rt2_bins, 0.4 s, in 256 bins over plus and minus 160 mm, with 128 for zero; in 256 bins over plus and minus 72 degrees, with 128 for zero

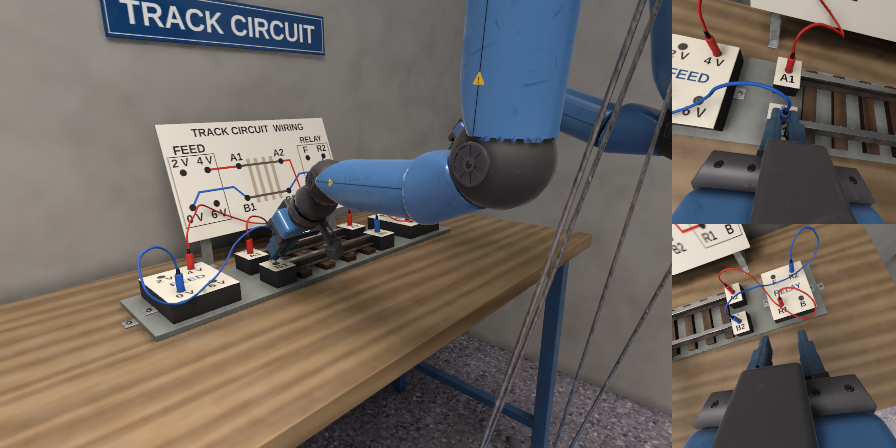R 452 -268 210, 64 -9 -76, -13 -99 0, 38. L 567 165 86, 74 0 -67, 0 -100 0, 12. Base. Camera -102 607 342, 72 -65 -26, -68 -74 -4

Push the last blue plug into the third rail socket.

0 128 128 128 128 128 128 151 127 128 117 128 128 128 255 128 128 128
